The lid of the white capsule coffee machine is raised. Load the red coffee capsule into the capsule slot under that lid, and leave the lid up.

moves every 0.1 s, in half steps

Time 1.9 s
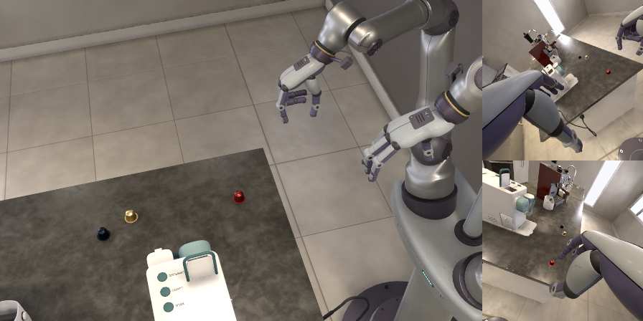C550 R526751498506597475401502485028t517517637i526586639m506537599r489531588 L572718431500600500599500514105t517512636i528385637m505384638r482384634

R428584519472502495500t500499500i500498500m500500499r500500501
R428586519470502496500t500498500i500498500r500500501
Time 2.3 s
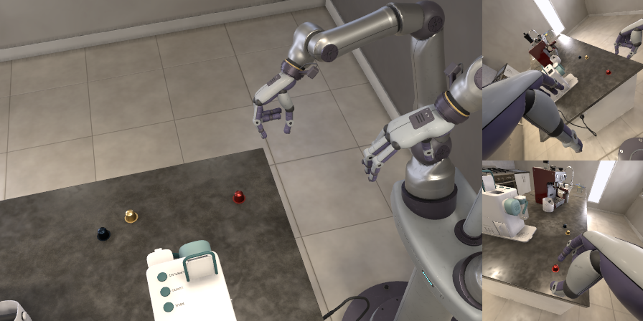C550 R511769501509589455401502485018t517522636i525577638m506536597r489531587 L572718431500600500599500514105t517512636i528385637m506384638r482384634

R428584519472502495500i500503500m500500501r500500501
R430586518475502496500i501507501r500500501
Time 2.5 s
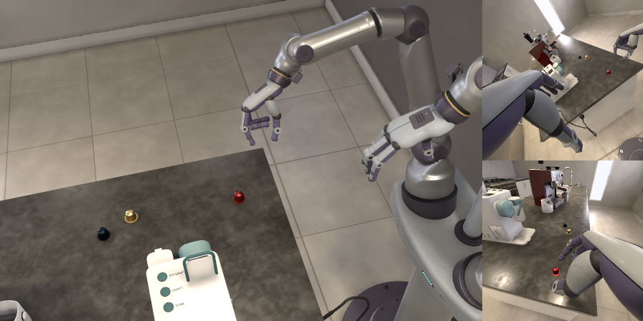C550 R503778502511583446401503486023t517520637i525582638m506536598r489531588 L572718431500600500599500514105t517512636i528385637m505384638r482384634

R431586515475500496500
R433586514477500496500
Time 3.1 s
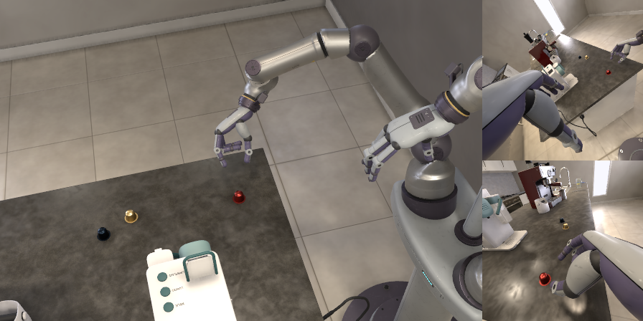C550 R485801505513572432401504485025t517519637i525583638m505536599r489531588 L572718431500600500599500514105t517512636i528385637m506384638r482384634

R480542493
R492526493500502500500
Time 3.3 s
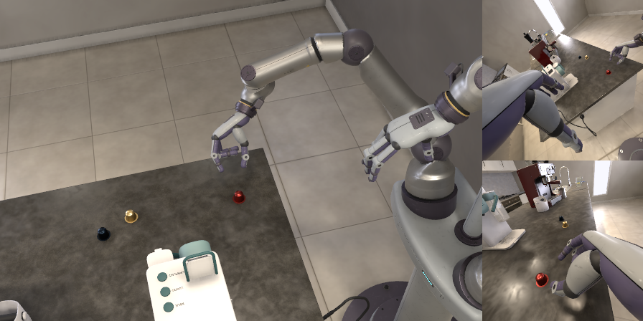C550 R483806504513571431401504485025t517519637i525583638m506536599r489531588 L572718431500600500599500514105t517512636i528385637m505384638r482384634

hold
hold
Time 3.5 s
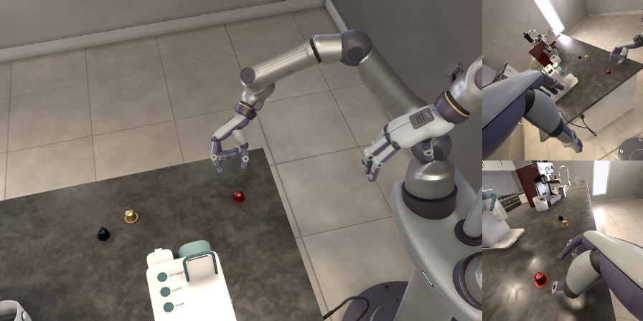C550 R482807504513571431401504485025t517519637i525583638m506536599r489531588 L572718431500600500599500514105t517512636i528385637m505384638r482384634

R501500497t500501500i500499500
R503508485i500498500
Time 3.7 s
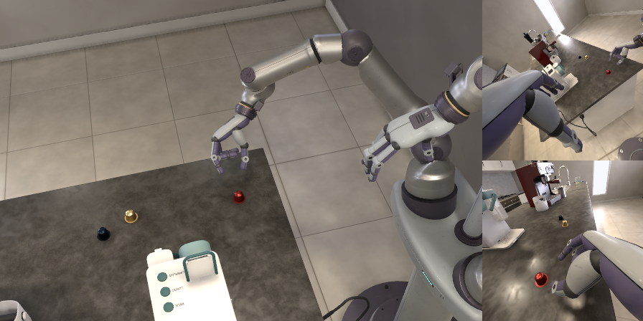C550 R482807504513571431401504485025t517519637i525583638m505536599r489531588 L572718431500600500599500514105t517512636i528385637m505384638r482384634

R505516472t500510499i499491499m500499498r500500498
R510524460t500502500i500498500m500501500r500500501
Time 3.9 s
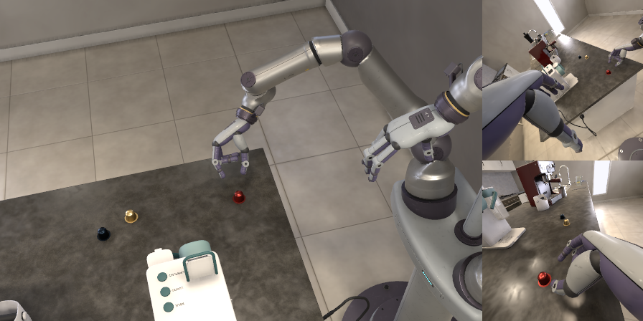C550 R483809501513571431401504485021t517521637i525580638m506536598r489531588 L572718431500600500599500514105t517512636i528385637m505384638r482384634

R512530452t500506499i499494499m500500499r500499500
R514532451t501518496i498482495m500499496r500499496
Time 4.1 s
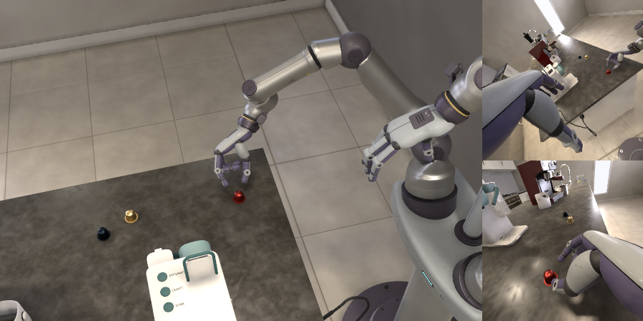C550 R485813494513571431401504485014t517525636i525576637m506536598r489530588 L572718431500600500599500514105t517512636i528385637m505384638r482384634

R512532459t500503500i500496500m500499500r500500499
R510524469t500495501i501506501m500500502r500501501
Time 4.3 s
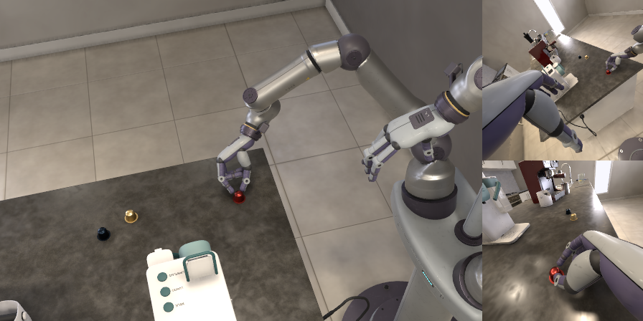C550 R486816490513571431401504485004t517532635i524569636m506535596r489530586 L572718431500600500599500514105t517512636i528385637m505384638r482384634

R507518480t499489502i501512503m500501503r500501503
hold
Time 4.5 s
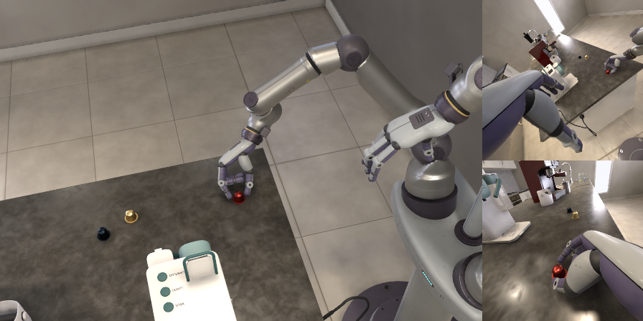C550 R487818488513571431401504486016t517525637i525578638m505536598r489531588 L572718431500600500599500514105t517512636i528385637m506384638r482384634

R501504497
hold
hold
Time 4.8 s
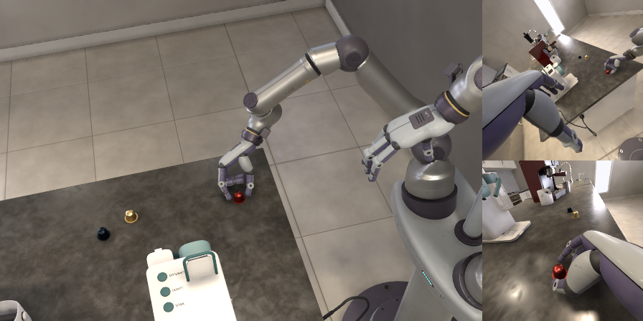C550 R487818488513571431401504485017t516524637i525578638m506536599r489531588 L572718431500600500599500514105t517512636i528385637m505384638r482384634

Rt500503500i500497500
Rt500505500i499494500
Rt500505500
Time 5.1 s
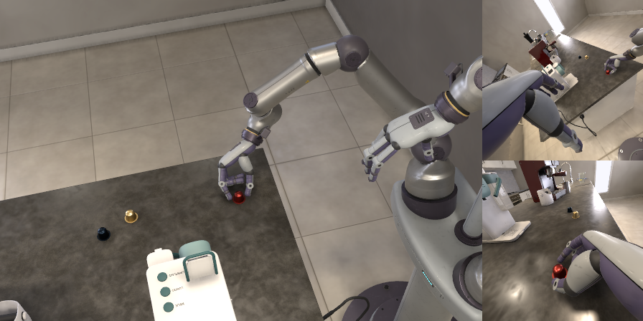C550 R487818488513571431401504485014t516526637i525576638m506536599r489531588 L572718431500600500599500514105t517512636i528385637m506384638r482384634

Rt500504500i499494500
Rt500504500i499494500
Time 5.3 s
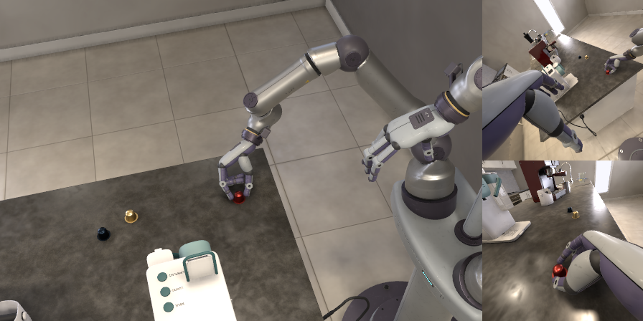C550 R487818488513571431401504485009t517529637i524572638m506536599r489531588 L572718431500600500599500514105t517512636i528385637m505384638r482384634

Ri499494500
Rt500504500i499494500
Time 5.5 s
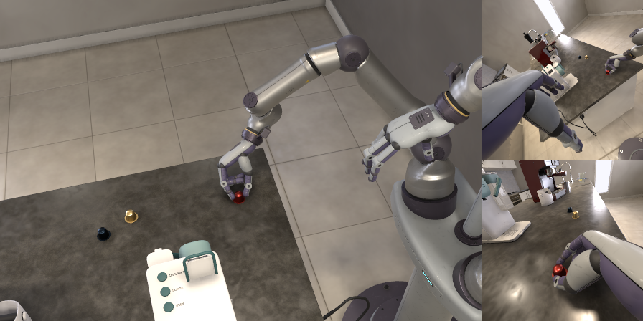C550 R487818488513571431401504485006t517530637i524569639m505536599r489531588 L572718431500600500599500514105t517512636i528385637m505384638r482384634

Rt500501500i500498499m500500499
Rm500499498r500499498
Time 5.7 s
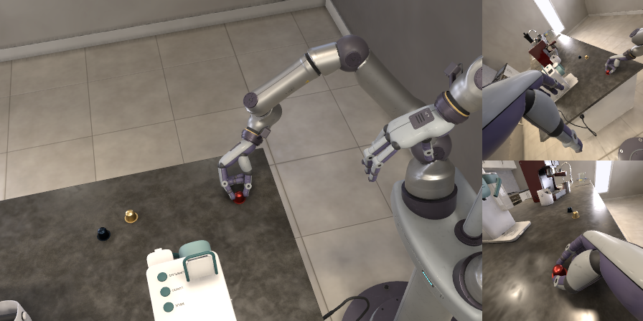C550 R487818488513571431401504485005t517530637i524568639m505536599r489531588 L572718431500600500599500514105t517512636i528385637m506384638r482384634

Rm500499498
Rm500499498r500499498
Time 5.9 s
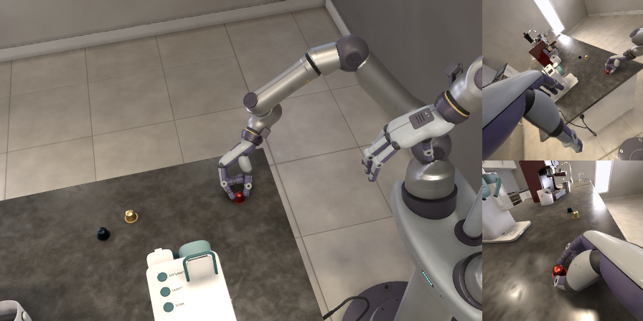C550 R487818488513571431401504485005t516530637i524568638m505536597r489530587 L572718431500600500599500514105t517512636i528385637m506384638r482384634

Rt500501500
Rr500500499
Rm500500499
R499494498
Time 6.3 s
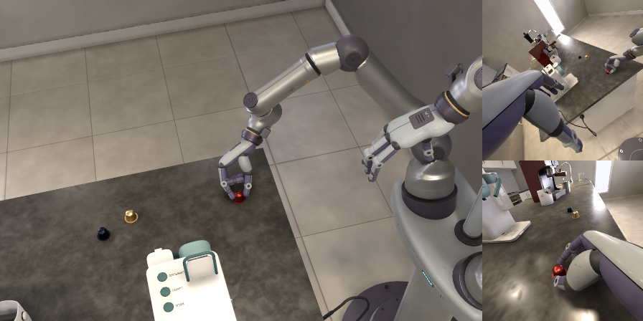C550 R487818488513571431401504485005t516530637i524568638m505535596r489530586 L572718431500600500599500514105t517512636i528385637m505384638r482384634

R499486498
R500476496t500501499
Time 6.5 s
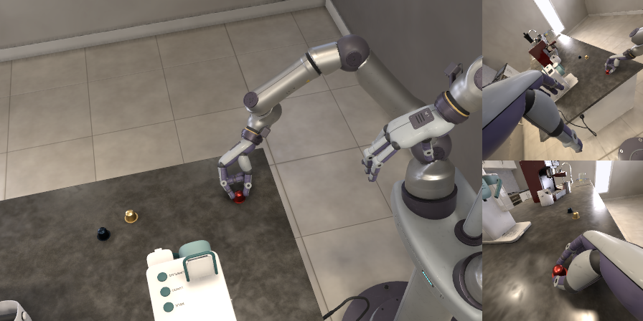C550 R486816488513571431401504485005t516530637i524568638m505535595r489530585 L572718431500600500599500514105t517512636i528385637m506384638r482384634

R500468491
R498460485
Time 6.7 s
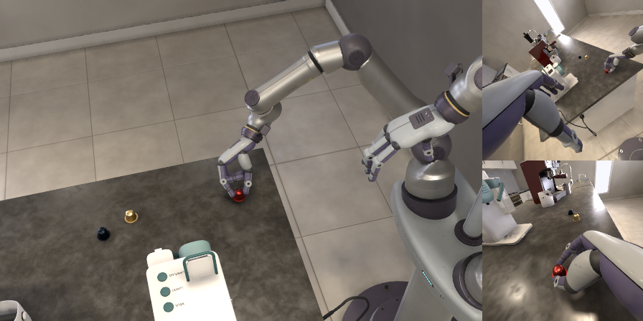C550 R486814488513571431401504485005t516530637i524568638m505535595r489530585 L572718431500600500599500514105t517512636i528385637m506384638r482384634

R497454479
R498448471500502500500
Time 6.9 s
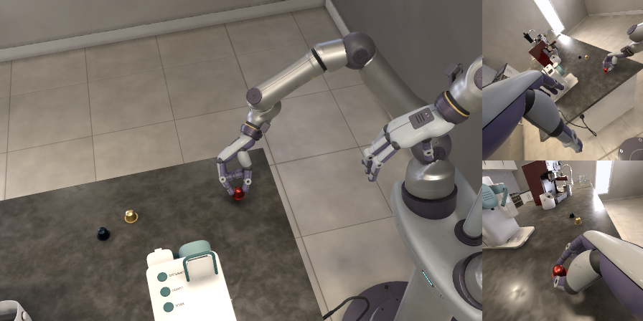C550 R486810486513571431401504485006t516530636i524568638m505535595r489530585 L572718431500600500599500514105t517512636i528385637m505384638r482384634

R497442465
R497434458499504503500
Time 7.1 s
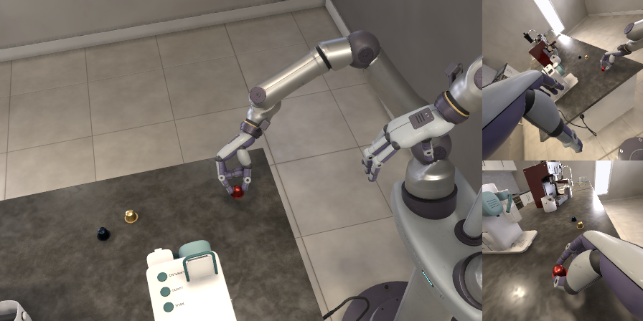C550 R486802481512571431401504486006t516530636i524568638m505535595r489530585 L572718431500600500599500514105t517512636i528385637m506384638r482384634

R498430451497506504500
R499426444497508502500
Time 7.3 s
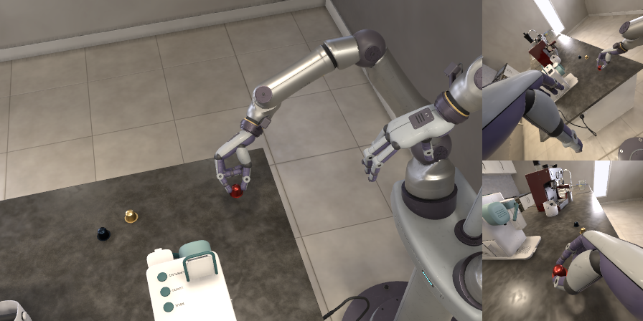C550 R486794476510571430401502488006t516530636i524568638m506535595r489530585 L572718431500600500599500514105t517512636i528385637m505384638r482384634

R497422437497508502500
R499418432497510504500
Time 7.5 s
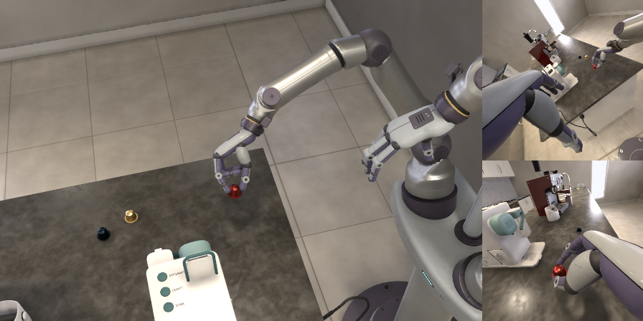C550 R485786470507570429400502491006t516530636i524568638m506535595r489530585 L572718431500600500599500514105t517512636i528385637m506384638r482384634

R500418429497510504500
R500422429497510504500
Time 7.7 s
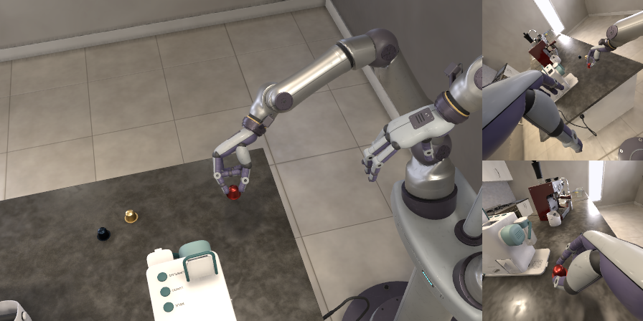C550 R485777462504570429400500495006t516530636i524568638m506535595r489530585 L572718431500600500599500514105t517512636i528385637m505384638r482384634

R497422429496510505500
R497426424495512503500
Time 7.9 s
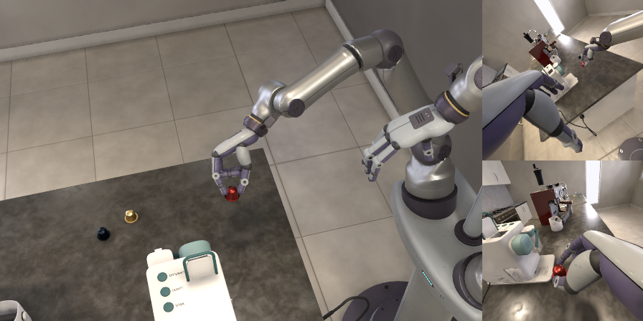C550 R485768454500569428400499498006t516530636i524568638m506535595r489530585 L572718431500600500599500514105t517512636i528385637m506384638r482384634

R495430421495512503500
R493434417496510505500
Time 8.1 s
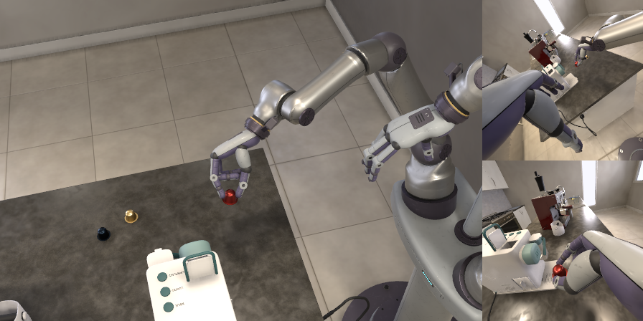C550 R484761446497568427400498503006t516530636i524568638m506535595r489530585 L572718431500600500599500514105t517512636i528385637m505384638r482384634

R488440413497510504500
R482450409497510502500
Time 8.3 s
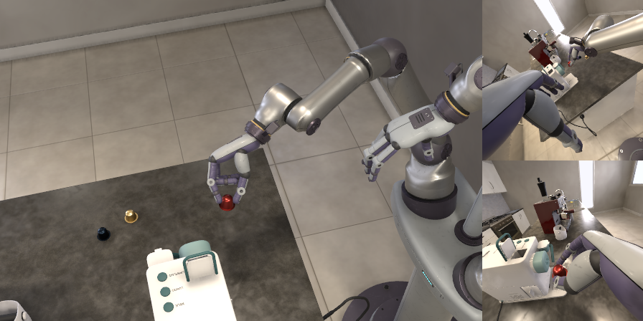C550 R483754436493568427400497506006t516530636i524568638m505535595r489530585 L572718431500600500599500514105t517512636i528385637m505384638r482384634

R474460404495510503500
R468474406497510504500
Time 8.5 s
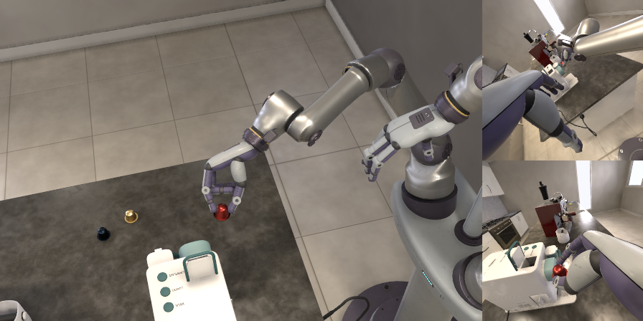C550 R481749426490566426401496510006t516530636i524568638m505535595r489530585 L572718431500600500599500514105t517512636i528385637m506384638r482384634

R467486407497508504500
R466498418497506504500
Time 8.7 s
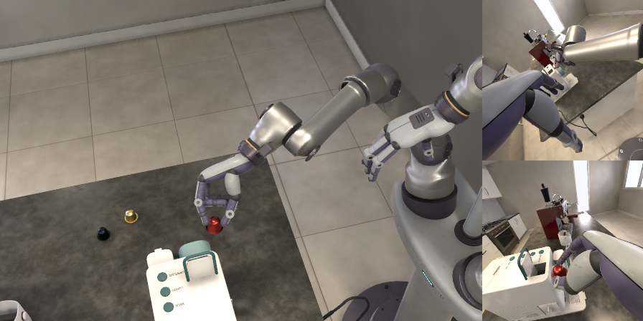C550 R477748416487566426401495513006t516530636i524568638m506535595r489530585 L572718431500600500599500514105t517512636i528385637m505384638r482384634

R470502434
R478502453498502501500
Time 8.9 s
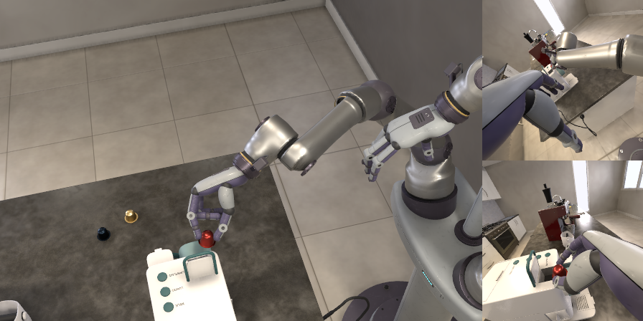C550 R474748408486566426401495514006t516530636i524568638m505535595r489530585 L572718431500600500599500514105t517512636i528385637m506384638r482384634

R486502467
R493502483
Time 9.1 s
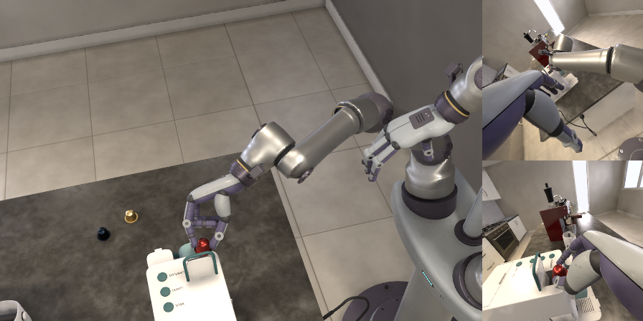C550 R472748405486565426401495514006t516530636i524568638m505535595r489530585 L572718431500600500599500514105t517512636i528385637m506384638r482384634

R497502495
hold
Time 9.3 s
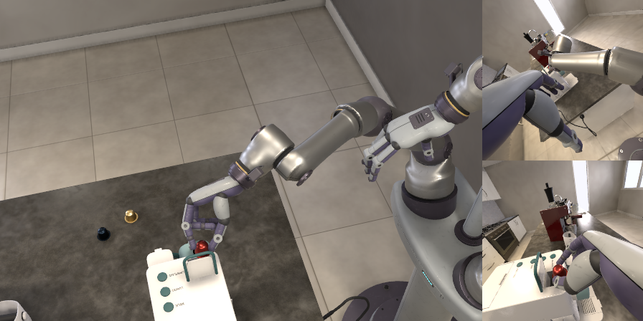C550 R472748404486565426401494514006t516530636i524568638m505535595r489530585 L572718431500600500599500514105t517512636i528385637m505384638r482384634

hold
R498502492
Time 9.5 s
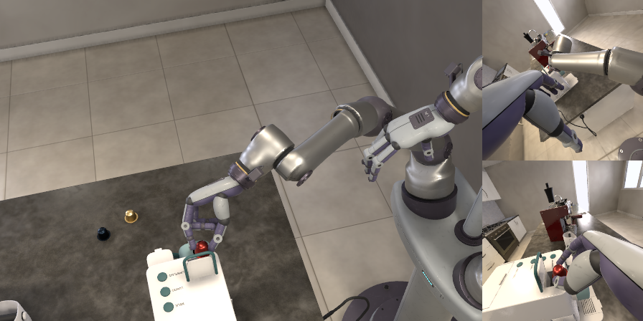C550 R472748404486565426401494514006t516530636i524568638m506535595r489530585 L572718431500600500599500514105t517512636i528385637m505384638r482384634

R496504484
R495510478
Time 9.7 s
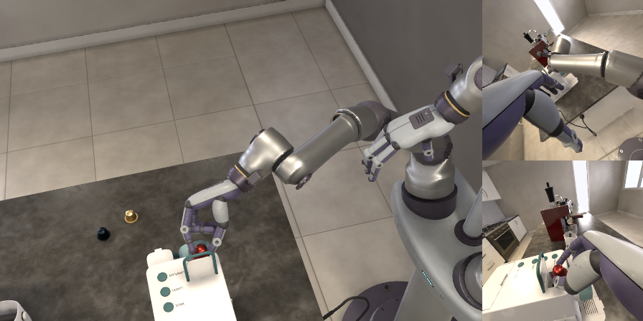C550 R471749402486565426401494514006t516530636i524568638m506535595r489530585 L572718431500600500599500514105t517512636i528385637m506384638r482384634

R495514478
R495520482
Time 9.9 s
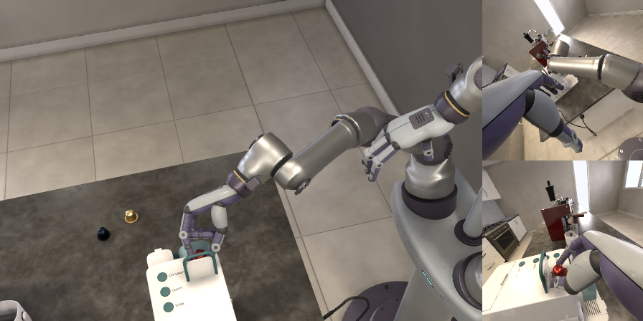C550 R471750400486565426401495514006t516530636i524568638m506535595r489530585 L572718431500600500599500514105t517512636i528385637m505384638r482384634

R497522490
R498522497
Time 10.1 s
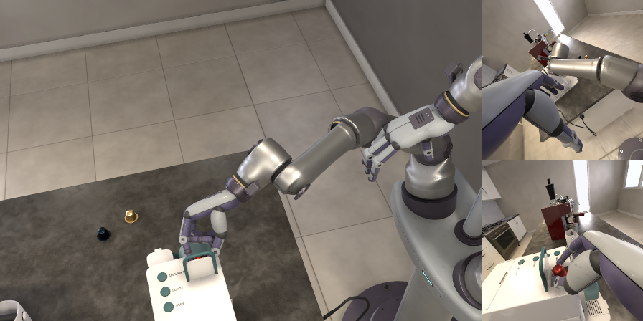C550 R471753398486565426401495514006t516530636i524568638m506535595r489530585 L572718431500600500599500514105t517512636i528385637m505384638r482384634

R501516497
hold
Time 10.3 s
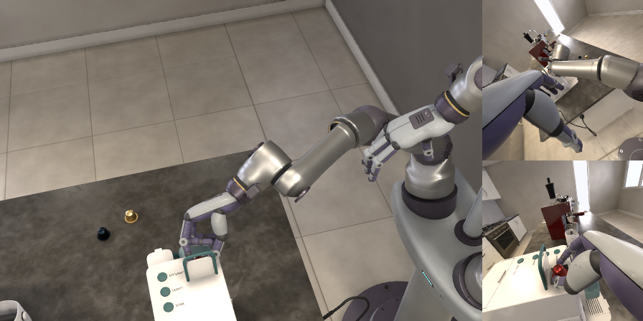C550 R471755398486565425401494514005t516530636i524568638m505535595r489530585 L572718431500600500599500514105t517512636i528385637m505384638r482384634

hold
R500502500
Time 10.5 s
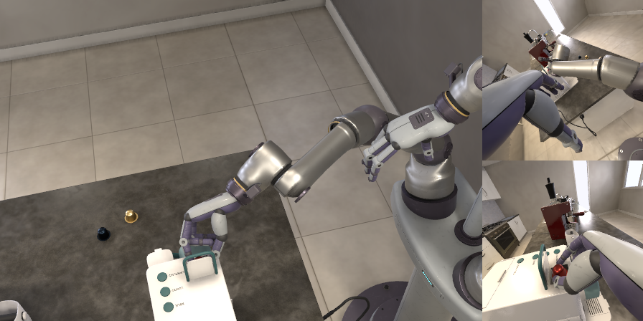C550 R471755398486565425401494514005t517530636i524568638m506535595r489530585 L572718431500600500599500514105t517512636i528385637m506384638r482384634

hold
hold
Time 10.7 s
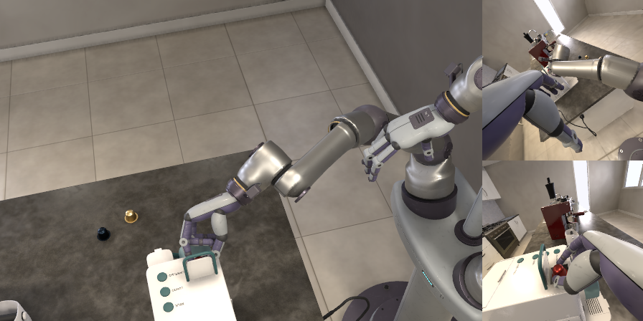C550 R471755398486565425401494514005t517530636i524568638m506535595r489530585 L572718431500600500599500514105t517512636i528385637m506384638r482384634

hold
hold
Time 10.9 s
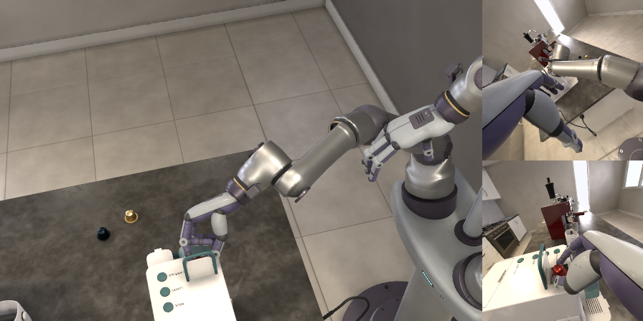C550 R471755398486565425401494514005t517530636i524568638m505535595r489530585 L572718431500600500599500514105t517512636i528385637m506384638r482384634

hold
hold
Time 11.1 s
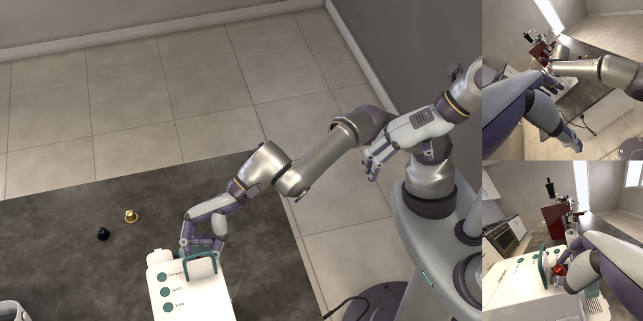C550 R471755398486565425401495514005t517531636i524568638m505535595r489530585 L572718431500600500599500514105t517512636i528385637m505384638r482384634

hold
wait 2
Ri500499500
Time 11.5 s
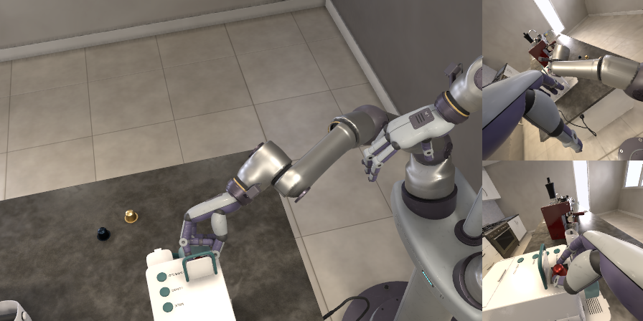C550 R471755398486565426401495514005t518531636i524568638m505535595r489530585 L572718431500600500599500514105t517512636i528385637m506384638r482384634

Rt500499500i500501500
hold
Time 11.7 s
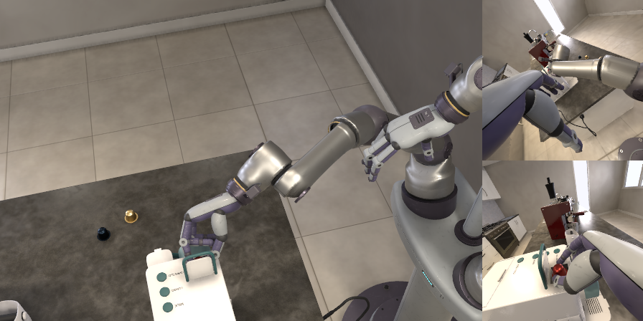C550 R471755398486565426401495514005t518531636i524569638m506535595r489530585 L572718431500600500599500514105t517512636i528385637m506384638r482384634

Rt500497500i500502500
Rt499496500i500502500
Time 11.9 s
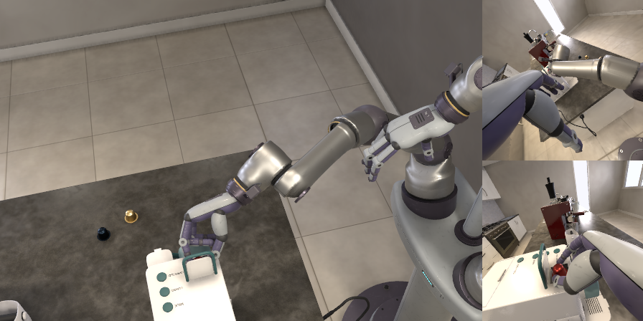C550 R471755398486565426401495514006t518530636i524571638m506535595r489530585 L572718431500600500599500514105t517512636i528385637m505384638r482384634

Rt499496500i500502500
Rt499495501
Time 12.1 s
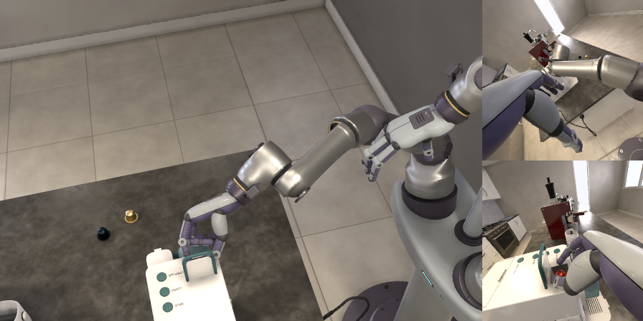C550 R471755398486565426401494514008t518529636i524572638m505535595r489530585 L572718431500600500599500514105t517512636i528385637m506384638r482384634

hold
R498494505t499496501
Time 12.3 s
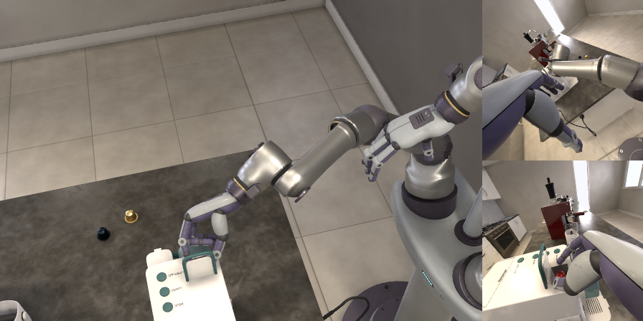C550 R471755398486565426401495514010t518527636i524572638m506535595r489530585 L572718431500600500599500514105t517512636i528385637m505384638r482384634

R498486513
R498476526t499500500i500502500m500500501r500500501
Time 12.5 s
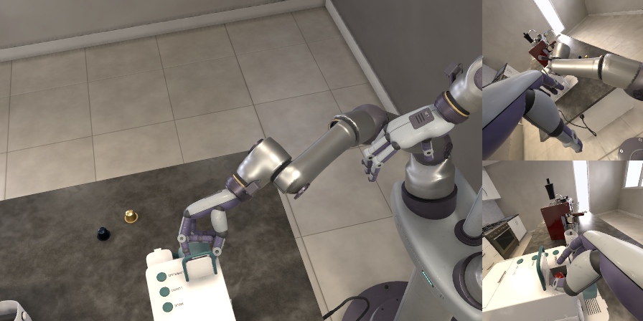C550 R470753400486565426401495514012t517525637i524572638m505535595r489530585 L572718431500600500599500514105t517512636i528385637m506384638r482384634

R505466538t499502500i500503500m500501502r500500502
R513460552r500501502
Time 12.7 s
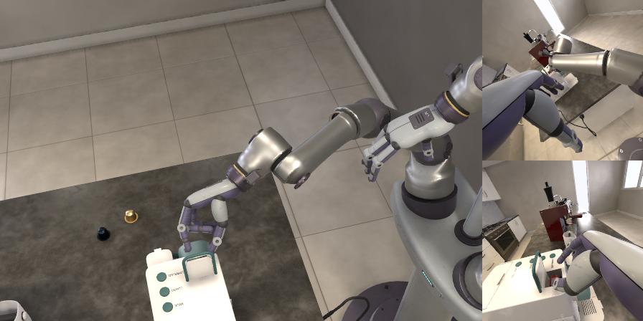C550 R471749405486565425401494514012t517526637i525574638m505536597r489530587 L572718431500600500599500514105t517512636i528385637m505384638r482384634

R521458564m500501502
R530456570r500501501
